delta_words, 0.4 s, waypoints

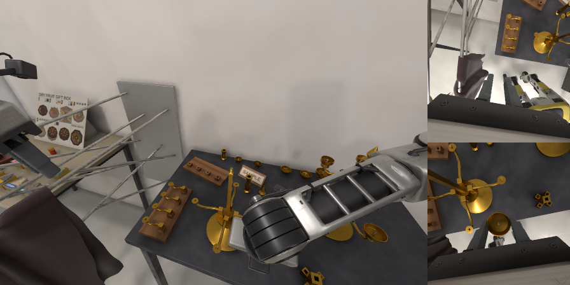R 96 401 184, 10 94 32, 95 0 -30, 46. L -292 188 213, 7 98 19, 93 0 -36, 24. Base. Head 1 33. Camera 559, 0 54 84, 100 0 0

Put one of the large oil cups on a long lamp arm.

R left 73 up 15 away 16 ccw 13 close 10 L right 0 cw 1 B500500500 E499500
